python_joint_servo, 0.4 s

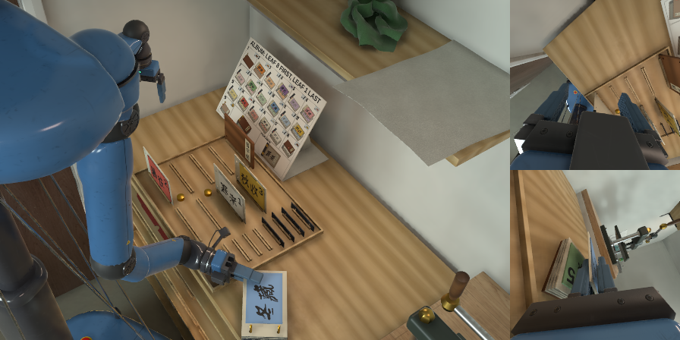R joints 3 -18 68 -92 -81 -128, 246 -445 867, 10 -99 -7, -20 -9 98, 15. L joints -10 30 80 0 -110 25, 596 125 1026, 0 0 -100, 26 -96 0, 94. Torso joints 806. Base. Camera -505 -810 2136, 62 31 -72, 46 -89 1
right.servo_j([0.058, -0.313, 1.194, -1.612, -1.405, -2.242])
right.gripper.move(0.015)
left.servo_j([-0.173, 0.521, 1.402, 0.001, -1.920, 0.440])
left.gripper.move(0.094)
torso.move(0.806)
base.move(0.000, 0.000, 0.000)

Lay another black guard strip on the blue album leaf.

right.servo_j([-0.368, -0.312, 1.243, -1.313, -1.741, -2.209])
right.gripper.move(0.014)
left.servo_j([-0.173, 0.521, 1.401, 0.001, -1.919, 0.440])
